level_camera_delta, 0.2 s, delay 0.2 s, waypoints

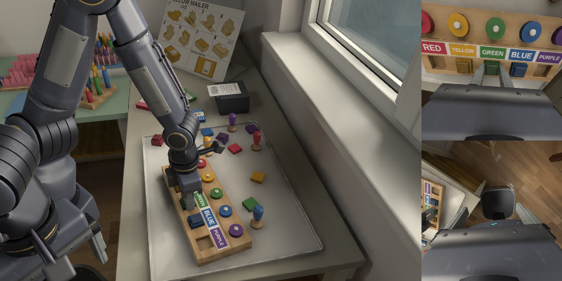R -213 437 224, 0 100 0, -64 0 -77, 110. L -72 639 546, -1 100 0, 35 0 -94, 32. Base. Camera 688, -1 63 77, 100 2 0

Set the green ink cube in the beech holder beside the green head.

R501500500500500500500 L501501500500499499512 B500500499
